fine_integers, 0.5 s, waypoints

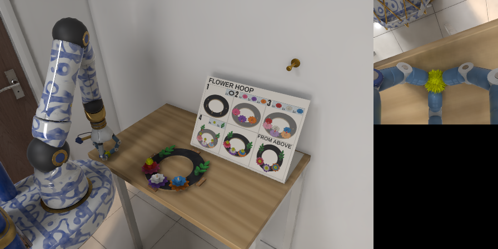R 318 163 10, -1 0 -100, 77 64 0, 21, tips 0 -19 132, 16 9 132, -16 9 132. Base. Camera -163 -756 777, 61 57 -56, 64 -77 -8
31830,16316,1008,-13238,-28373,8,2086,0,-1880,13185,1590,862,13217,-1628,858,13187,0,0,0

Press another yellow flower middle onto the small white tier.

31863,16268,2835,-13238,-28372,8,617,0,-1533,12981,1040,608,12861,-1077,608,12879,11,-1,-4
